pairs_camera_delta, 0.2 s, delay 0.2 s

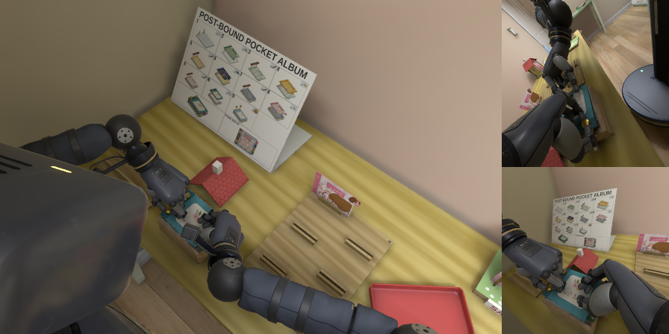R -109 132 905, -60 10 79, 54 -68 50, 8, tips 15 35 124, 23 58 126, 6 58 125, -10 40 66, -21 39 60. L -185 103 953, -1 60 80, -82 -46 33, 4, tips 23 -33 106, 18 -59 107, 6 -45 62, -10 -43 56, -22 -42 51. Base. Camera 896, 2 -60 -80

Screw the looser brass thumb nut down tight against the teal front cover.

R: position x=+0 y=+3 z=+4 rotation rx=-0.6 ry=+0.0 rz=+0.2 grip=+2 thumb thumb_x=+0 thumb_y=+0 thumb_z=+0 index index_x=+0 index_y=+0 index_z=-1 middle middle_x=-1 middle_y=+3 middle_z=+2 ring ring_x=+0 ring_y=+0 ring_z=+0 little little_x=+0 little_y=+0 little_z=+0 | L: position x=-2 y=+3 z=+0 rotation rx=-0.2 ry=+0.1 rz=+0.8 thumb thumb_x=+0 thumb_y=+2 thumb_z=+0 index index_x=+0 index_y=-1 index_z=+0 middle middle_x=+0 middle_y=+0 middle_z=+0 ring ring_x=+0 ring_y=+0 ring_z=+0 little little_x=+1 little_y=+1 little_z=+0
